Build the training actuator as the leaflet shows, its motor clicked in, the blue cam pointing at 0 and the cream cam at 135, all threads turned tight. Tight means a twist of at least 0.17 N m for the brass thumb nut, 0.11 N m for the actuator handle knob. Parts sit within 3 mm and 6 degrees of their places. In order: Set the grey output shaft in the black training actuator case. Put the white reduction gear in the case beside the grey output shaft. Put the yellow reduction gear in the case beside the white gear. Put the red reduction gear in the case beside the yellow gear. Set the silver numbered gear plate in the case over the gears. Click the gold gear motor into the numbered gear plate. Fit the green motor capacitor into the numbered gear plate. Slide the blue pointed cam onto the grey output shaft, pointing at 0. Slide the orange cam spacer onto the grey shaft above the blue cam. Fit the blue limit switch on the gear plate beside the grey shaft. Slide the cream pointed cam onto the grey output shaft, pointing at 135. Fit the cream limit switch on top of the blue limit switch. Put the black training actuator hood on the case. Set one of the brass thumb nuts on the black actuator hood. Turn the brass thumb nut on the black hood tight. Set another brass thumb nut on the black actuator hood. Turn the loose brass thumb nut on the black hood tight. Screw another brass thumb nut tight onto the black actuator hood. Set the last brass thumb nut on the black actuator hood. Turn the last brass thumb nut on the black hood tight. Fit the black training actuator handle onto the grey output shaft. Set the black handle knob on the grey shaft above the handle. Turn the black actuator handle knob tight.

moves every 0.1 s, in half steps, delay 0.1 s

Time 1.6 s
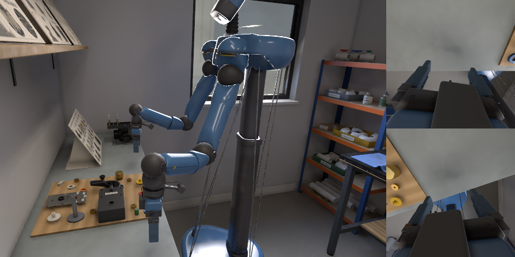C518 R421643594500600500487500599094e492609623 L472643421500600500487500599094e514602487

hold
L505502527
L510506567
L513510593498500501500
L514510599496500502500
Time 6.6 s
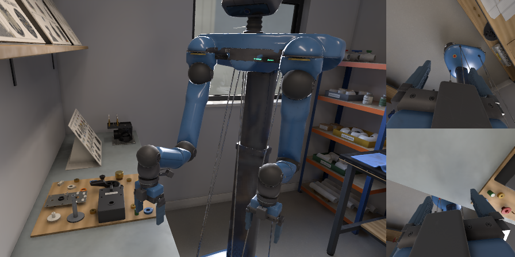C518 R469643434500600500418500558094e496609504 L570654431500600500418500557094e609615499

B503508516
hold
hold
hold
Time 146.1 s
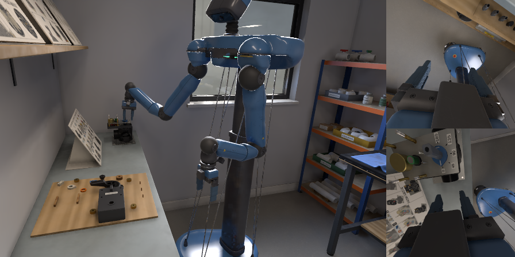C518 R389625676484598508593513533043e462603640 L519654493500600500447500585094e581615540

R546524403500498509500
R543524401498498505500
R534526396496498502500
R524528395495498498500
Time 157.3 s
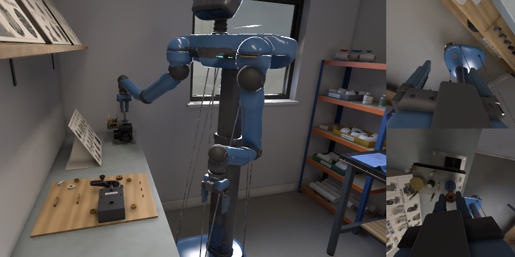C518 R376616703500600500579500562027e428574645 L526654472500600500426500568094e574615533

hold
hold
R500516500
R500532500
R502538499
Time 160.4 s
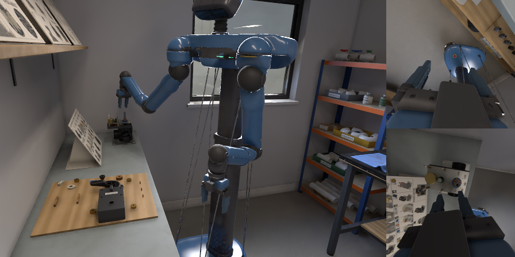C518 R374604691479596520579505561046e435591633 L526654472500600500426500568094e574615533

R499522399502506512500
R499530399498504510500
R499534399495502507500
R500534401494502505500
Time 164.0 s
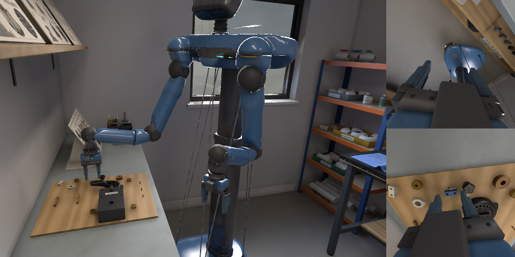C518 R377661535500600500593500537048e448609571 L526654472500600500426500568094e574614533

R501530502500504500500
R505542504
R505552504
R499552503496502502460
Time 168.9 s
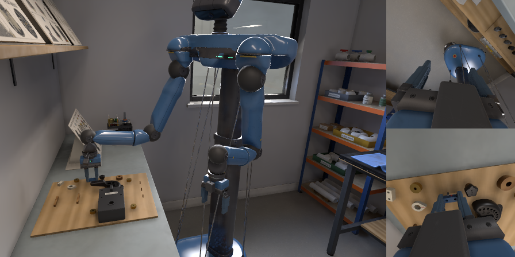C518 R376659535500600500594500535033e447609571 L526654472500600500426500568094e574614533

R497398533495504512500
R493412556491514518500
R489428578491526521500
R489450596493532517500
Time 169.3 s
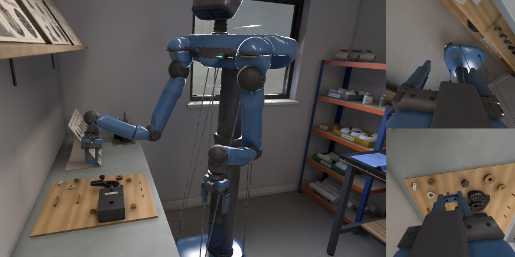C518 R375638544489599495595512528033e450611576 L526654472500600500426500568094e574614533

R490468605495532512500
R489480608497532511500
R490484609497532508500
R491484611499530507500
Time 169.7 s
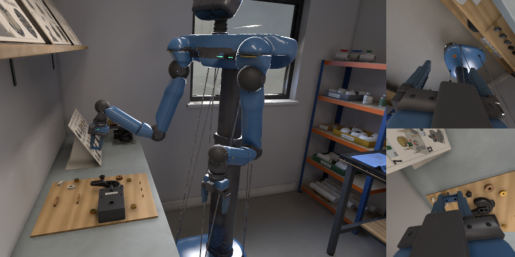C518 R373631567478597495597522503033e454613584 L526654472500600500426500568094e574614533

R491484611501530506500
R492484610501530506500
R492484610500530504500
R492484610502530504500
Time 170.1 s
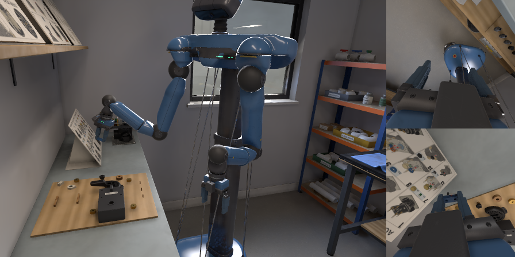C518 R371627591473596500594527481033e454613590 L526654472500600500426500568094e574614533

R492484610502530504500
R492484610501530502500
R492484610501530502500
R492484610500530500500
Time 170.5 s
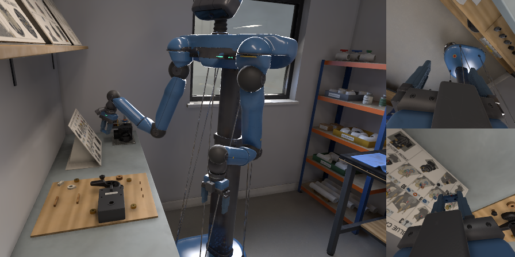C518 R369624616472596506587528459033e450612597 L526654472500600500426500568094e574614533

R494484609500530500500
R494482609500530500500
R494484609497530499500
R494484609496530497500
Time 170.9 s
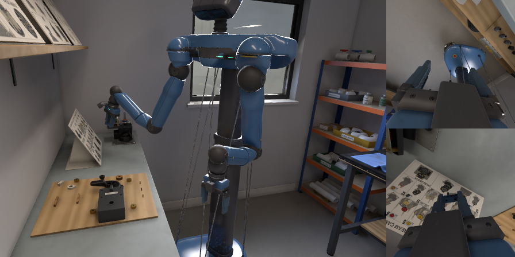C518 R368620640474596512575528440033e443607607 L526654472500600500426500568094e574614533

R496484608495530496500
R495484607495530494500
R495484607493530490500
R497484606489530488500
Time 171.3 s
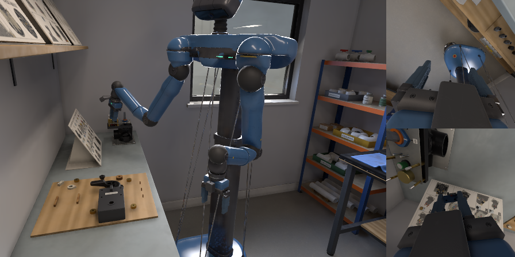C518 R367617664481597512560521423033e435598621 L526654472500600500426500568094e574614533

R499484605486530487500
R499486602485530485500
R498492596487530484500
R498510578490524489500
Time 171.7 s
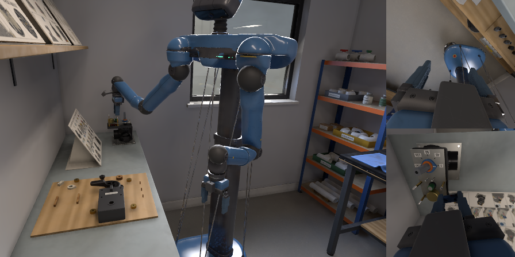C518 R367614688494600504542506410033e426580637 L526654472500600500426500568094e574614533

R495528559495516494500
R497534538498510496500
R498530522
R498526510500502500500
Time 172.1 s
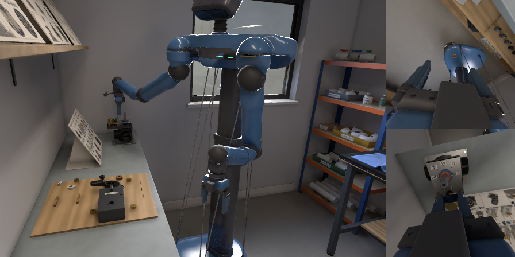C518 R367620699500600500532500405033e424570644 L526654472500600500426500568094e574614533

R499520503
R499514498
R499508498
hold
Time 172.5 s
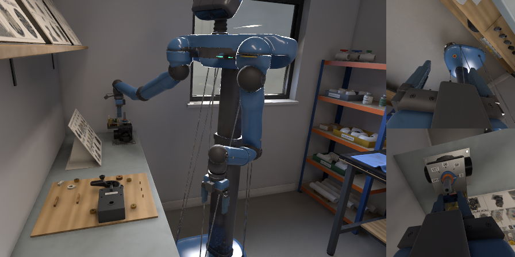C518 R366624700500600500531500405033e424569644 L526654472500600500426500568094e574614533

R500500500
L500500500
hold
R500500500
R500504500500498500500
R499508498
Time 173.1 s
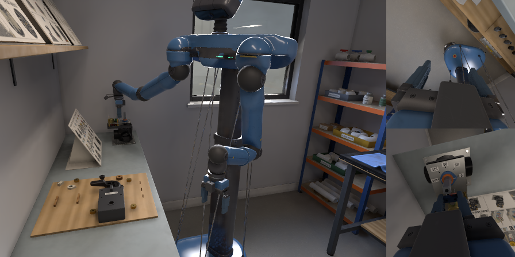C518 R366625700500600500532500405033e424569644 L526654472500600500426500568094e574614533

R501512497
R502512499
R500508500
hold
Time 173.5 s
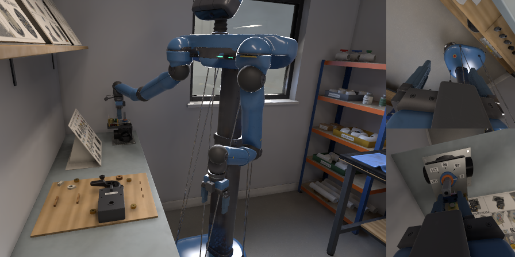C518 R367627700500600500532500405033e424569644 L526654472500600500426500568094e574614533

hold
hold
R500498500
hold
R500498500
R500498500
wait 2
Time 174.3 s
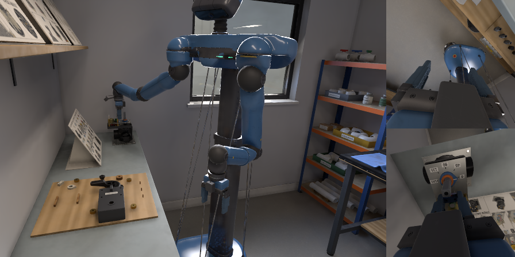C518 R366627700500600500532500405033e424569644 L526654472500600500426500568094e574614533

R500516500
R500530500
R500530500
R500522500
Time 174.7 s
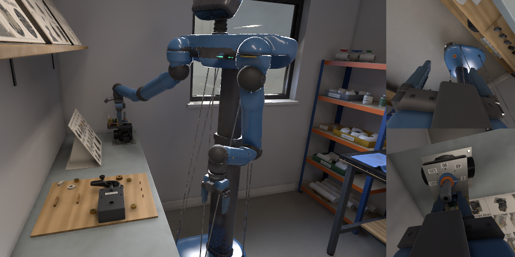C518 R366632700500600500532500405033e423569644 L526654472500600500426500568094e574614533

hold
hold
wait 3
R500502500
hold
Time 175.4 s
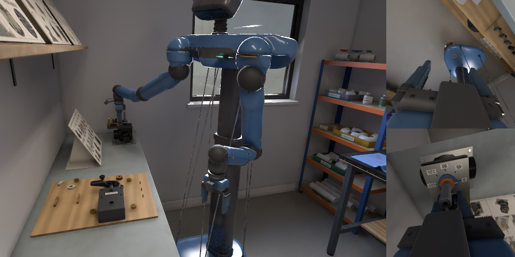C518 R366633700500600500532500405033e423569644 L526654472500600500426500568094e574614533

hold
R500502500500500500510
hold
hold
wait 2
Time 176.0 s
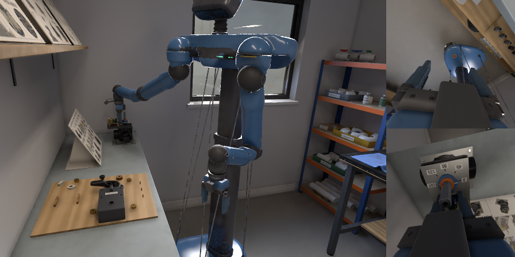C518 R366633700500600500532500405043e423569645 L526654472500600500426500568094e574614533

hold
hold
hold
R500484500
R500462500501500502500
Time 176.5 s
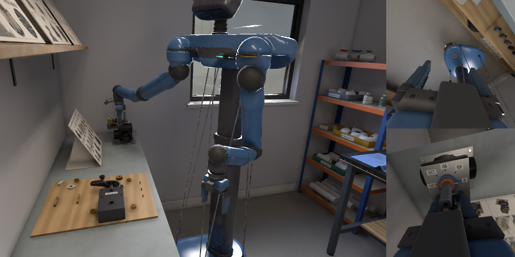C518 R366632700500600500532500405043e424569644 L526654472500600500426500568094e574614533

R499430498505500506500
R498406496510500511500
R499398485514500513500
R503406467516496517500
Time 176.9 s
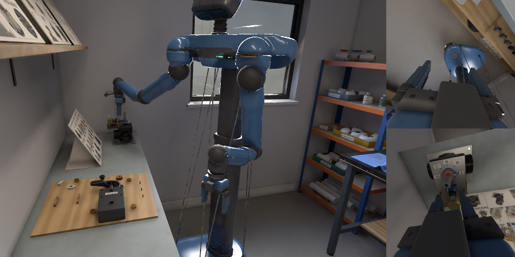C518 R366614699492599507531509406043e426576641 L526654472500600500426500568094e574614533

R504434444516476514500
R504466426519456510500
R505496411520448508500
R508516403519448506500
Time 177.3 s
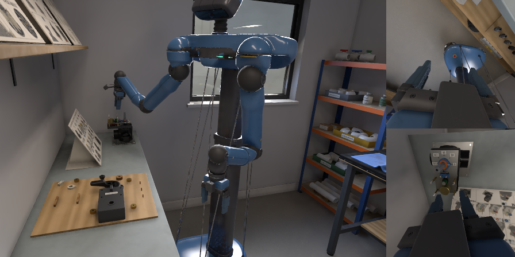C518 R367605684479596517554526420043e431590630 L526654472500600500426500568094e574614533

R510526400515452503500
R510530400512454501500
R510532398511452499500
R511534397510452497500
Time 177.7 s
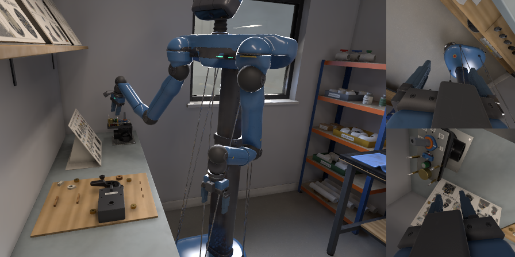C518 R369611661471594518578534448043e440603615 L526654472500600500426500568094e574614533

R511534397509454495500
R510532398509454495500
R507532397506454495500
R505532398504454491500
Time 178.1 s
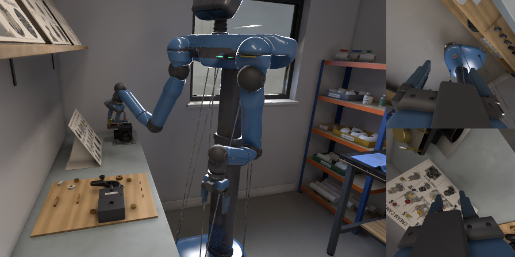C518 R371618638469594514592534481043e449610603 L526654472500600500426500568094e574614533

R505532398504452491500
R502534397504452491500
R500534396504452491500
R498532397503452489500
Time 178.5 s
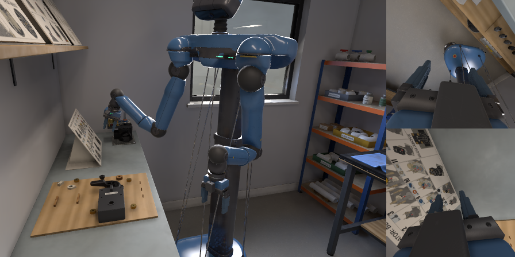C518 R372625615472596507595527517043e454613595 L526654472500600500426500568094e574614533

R496532398502452487500
R494532399502452487500
R492532398502452487500
R490532399504452486500
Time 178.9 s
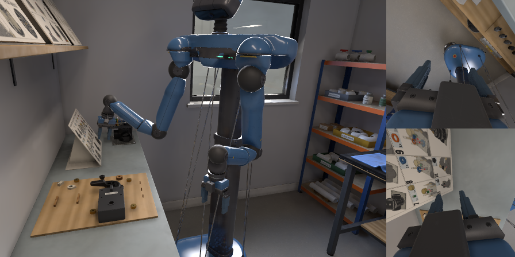C518 R370633593480598501584517551043e453613589 L526654472500600500426500568094e574614533

R488532400503452485500
R486532401502450483500
R485532402504450482500
R483532403504452482500
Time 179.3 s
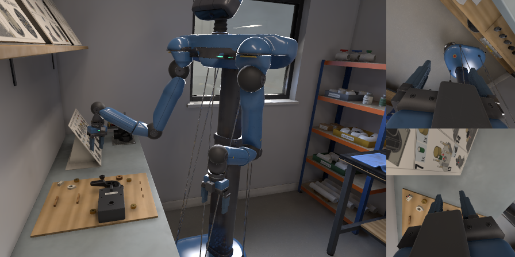C518 R367640570493600499560505580043e446610583 L526654472500600500426500568094e574614533

R479532405502452487500
R477530404501450493500
R476530402501450497500
R474530403500452500500
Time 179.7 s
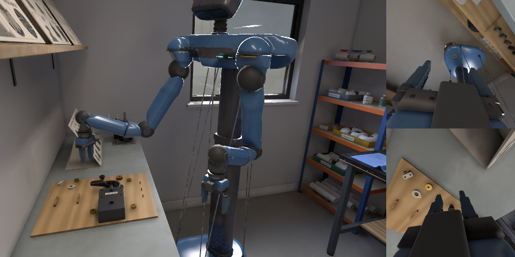C518 R362648549501600500526499597043e437604573 L526654472500600500426500568094e574614533

R475530405498452501500
R475530409498454501500
R477532417499458503500
R480532427499462503500
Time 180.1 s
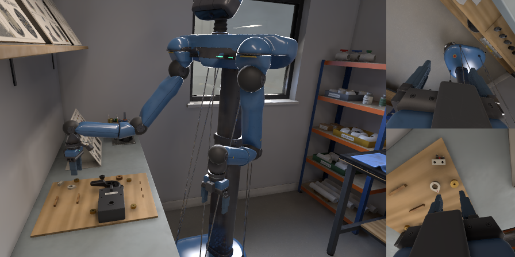C518 R357655529500600501491499600043e429597563 L526654472500600500426500568094e574614533

R486530451498474501500
R491526475498488501500
R495522491498496501500
R497516499
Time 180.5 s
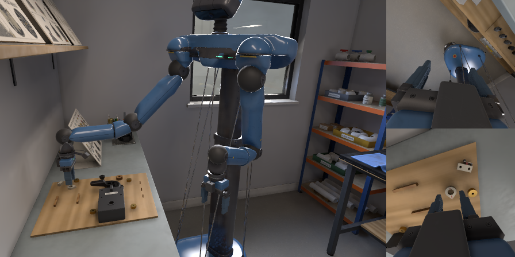C518 R355661521500600500478500598043e425591558 L526654472500600500426500568094e574614533

R499508503
hold
hold
R500498500
R500500500
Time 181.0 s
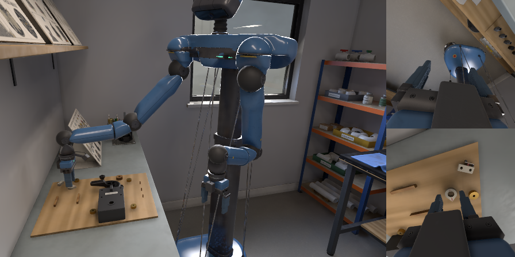C518 R355662521500600500478500598043e425591558 L526654472500600500426500568094e574614533

R500512500
R500524500
R500526500
R501522502
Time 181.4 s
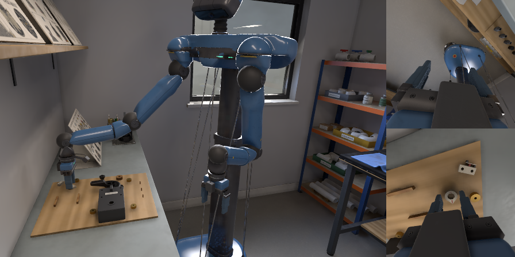C518 R355666521500600500478500598043e424590558 L526654472500600500426500568094e574614533

R501514502
hold
hold
R500498500500502500460
R500500500500502500460
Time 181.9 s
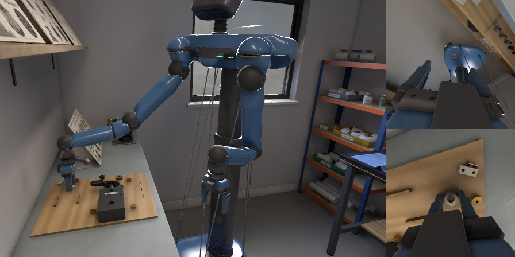C518 R355668521500600500479500598043e423590558 L526654472500600500426500568094e574614533

R500500500500500500460
hold
hold
R500500500500500500468
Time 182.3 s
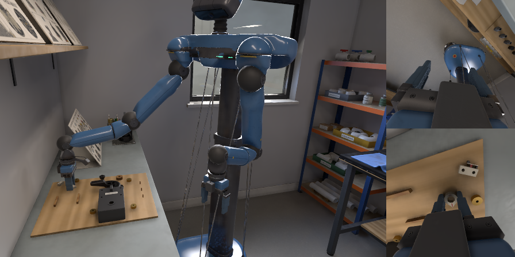C518 R355668521500600500479500598029e423590558 L526654472500600500426500568094e574614533

hold
hold
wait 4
R500492500
R503480505
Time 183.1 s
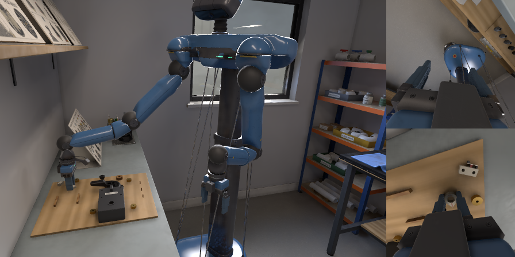C518 R355668521500600500479500598029e424590558 L526654472500600500426500568094e574614533

R509462529500496500500
R518446556500492500500
R526450579500488500500
R531462597500486500500
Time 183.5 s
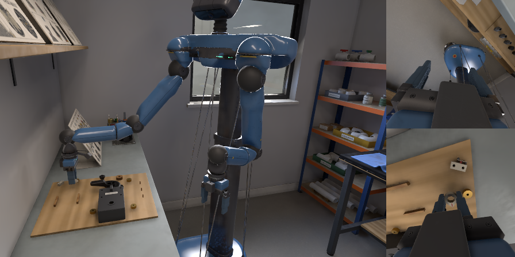C518 R357659530500600500475500597029e431599566 L526654472500600500426500568094e574614533

R532468603502484499500
R532468603502484499500
R531470601502486499500
R531470601502486499500
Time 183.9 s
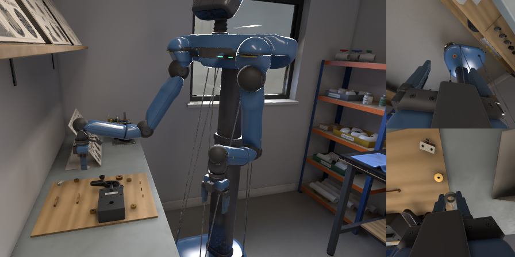C518 R364652552499600499464500593029e441607577 L526654472500600500426500568094e574614533

R532470603501484502500
R530470604500484504500
R525468604500486509500
R521468604503486514500
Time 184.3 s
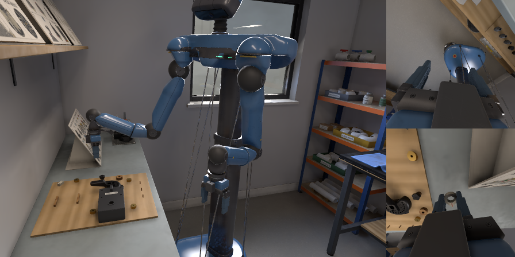C518 R371645574496600499453499589029e450612585 L526654472500600500426500568094e574614533

R519470605504484516500
R516468604506484515500
R513468606509486513500
R511470607510486511500
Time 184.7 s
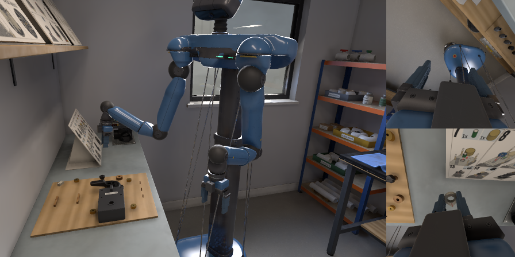C518 R375638597485599501444491582029e457614591 L526654472500600500426500568094e574614533

R509470608511486508500
R507468607513488507500
R505468608513488507500
R503468609514486504500
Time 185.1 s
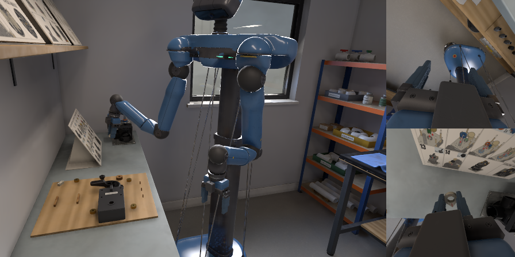C518 R377631621478597507437481575029e456613597 L526654472500600500426500568094e574614533

R500468608513486502500
R498468607512488501500
R496470608512488498500
R496470608512488496500
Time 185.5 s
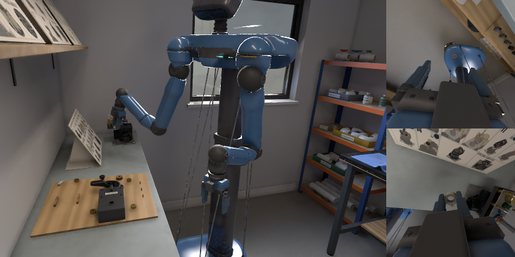C518 R377624645476596513430474566029e450610607 L526654472500600500426500568094e574614533

R495470607509488495500
R492468606508488494500
R492468606504486491500
R494470605501486488500
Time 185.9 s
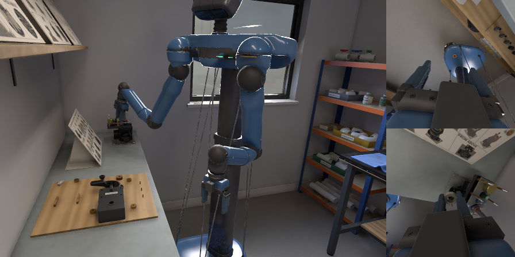C518 R376617669479596516422474557029e441602620 L526654472500600500426500568094e574614533

R496472599498488488500
R496472595497488486500
R496476590494488485500
R497482581490488485500
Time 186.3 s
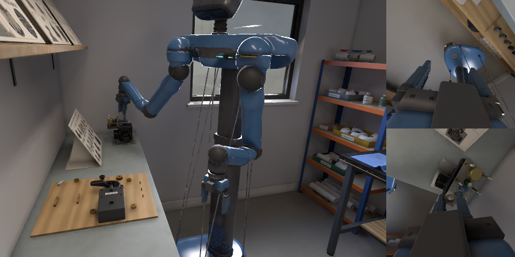C518 R375611691488599512415484549029e433587636 L526654472500600500426500568094e574614533

R498492560489492488500
R499502537492496489500
R499510516494498492500
R499514503495500494500
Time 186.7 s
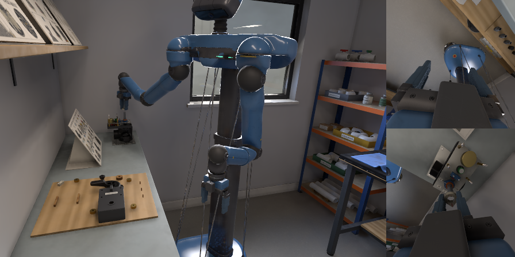C518 R375611703497600503411496545029e429574645 L526654472500600500426500568094e574614533

R501512497495500496500
R500508500
R500504500
hold
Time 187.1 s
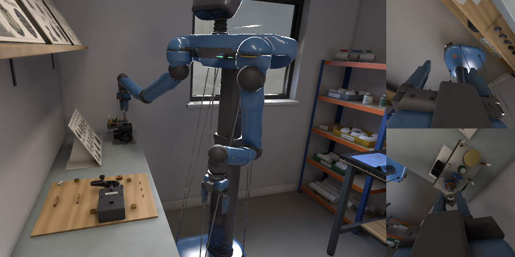C518 R375613703500600501411499545029e428573646 L526654472500600500426500568094e574614533

R500500500499500498500
hold
hold
R502504499
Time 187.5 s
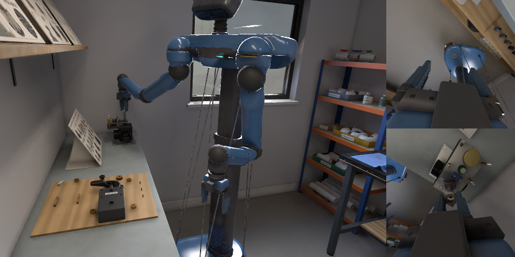C518 R375613703500600500411500545029e428573646 L526654472500600500426500568094e574614533

R504508498
R504510498
R500510500
R500508500
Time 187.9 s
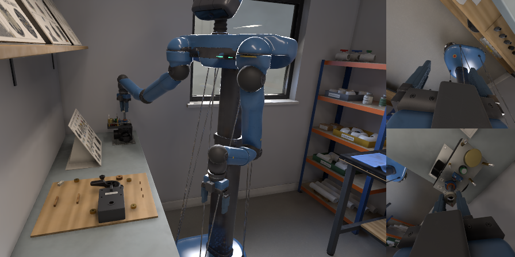C518 R376615703500600500411500545029e428574645 L526654472500600500426500568094e574614533

hold
hold
hold
R500514500
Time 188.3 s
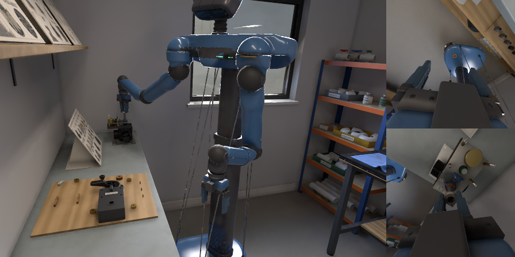C518 R375616703500600500411500545029e428574645 L526654472500600500426500568094e574614533

R500528500
R500534500
R500536500
R500536500
